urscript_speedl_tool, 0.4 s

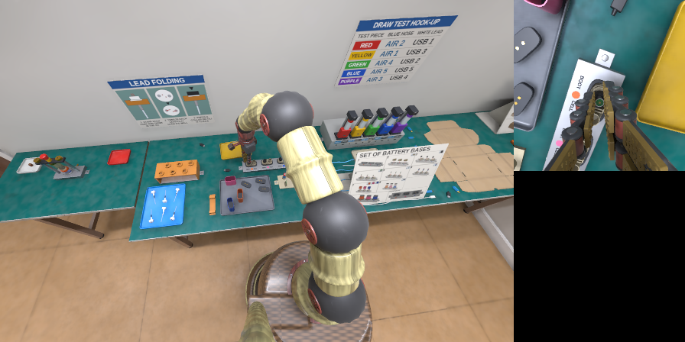R -46 866 579, 0 100 0, -49 0 87, 10. Base. Camera 930, 0 86 51, 100 0 0

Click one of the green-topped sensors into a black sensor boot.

speedl(in_tool([0.000, 0.001, 0.000, 0.00, 0.00, -0.01]), a=5)
rq_move(206)
set_base([0.000, 0.000, 0.000])
